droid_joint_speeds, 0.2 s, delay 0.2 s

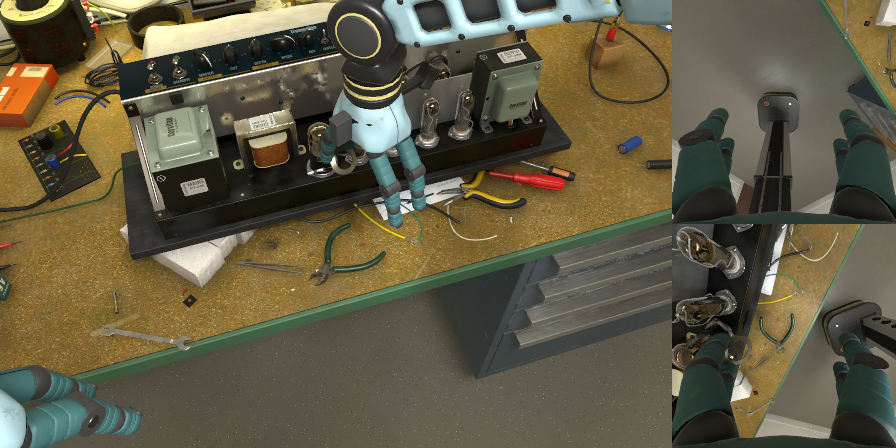R joints -48 112 22 83 109 -64 -155, 453 -508 163, 0 0 -100, -92 39 0, 112, tips 19 -66 132, 19 66 131, -19 66 131, -19 -65 132. L joints 101 4 -84 77 -80 99 -15, 449 -57 344, 0 0 -100, 0 -100 0, 112, tips 19 66 131, 19 -66 131, -19 -66 131, -19 66 131. Torso joints 848. Camera 253 -95 684, 31 -51 -80, -88 -48 -4

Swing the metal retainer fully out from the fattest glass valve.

[0.01, -0.01, -0.01, 0.01, -0.01, 0.00, 0.00, 0.00, -0.002, 0.005, 0.002, 0.000, 0.000, 0.000, 0.000, 0.000, 0.000, 0.000, 0.000, 0.000, 0.00, 0.00, 0.00, 0.00, 0.00, 0.00, 0.00, 0.00, 0.000, 0.000, 0.000, 0.000, 0.000, 0.000, 0.000, 0.000, 0.000, 0.000, 0.000, 0.000, 0.000]
